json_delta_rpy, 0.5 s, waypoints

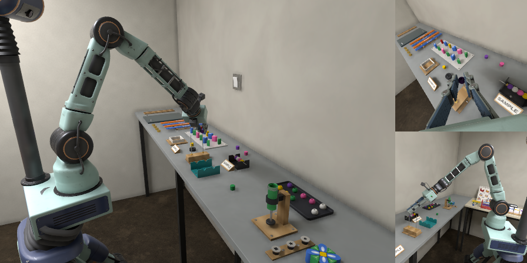R 611 88 161, 59 48 -65, 64 -77 1, 18. Base. Camera -106 -868 516, 56 77 -30, 80 -59 -3

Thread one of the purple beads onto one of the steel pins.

{"arm": {"position": {"x": 3.5, "y": 2.5, "z": -35.0}, "rotation": {"roll": 0.0, "pitch": -0.1, "yaw": 0.0}, "grip": 0.11}, "base": {"forward": 0.1, "left": 0.2, "turn_left": 0.0}}
